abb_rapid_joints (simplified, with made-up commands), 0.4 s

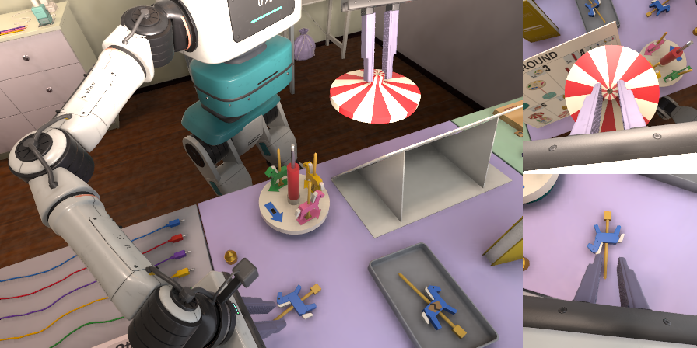R joints 67 66 -74 68 -68 74 -77, 513 -409 64, 12 46 -88, 95 -30 -3, 25. L joints 94 27 -64 116 -93 98 48, 420 25 309, 31 -26 -91, -64 -77 0, 25. Torso joints 329. Base. Camera 643 -498 629, -51 43 -75, 72 69 -9
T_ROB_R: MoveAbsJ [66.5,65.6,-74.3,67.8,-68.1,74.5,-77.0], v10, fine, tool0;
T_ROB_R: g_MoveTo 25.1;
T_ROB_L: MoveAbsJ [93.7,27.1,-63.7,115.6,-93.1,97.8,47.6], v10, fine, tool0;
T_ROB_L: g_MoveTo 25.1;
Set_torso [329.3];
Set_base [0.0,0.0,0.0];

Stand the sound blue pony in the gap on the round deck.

T_ROB_R: MoveAbsJ [65.1,65.9,-73.4,64.5,-65.8,76.5,-86.3], v40, fine, tool0;
T_ROB_L: MoveAbsJ [93.7,27.0,-63.7,115.6,-93.1,97.8,47.7], v10, fine, tool0;
T_ROB_L: g_MoveTo 0.3;
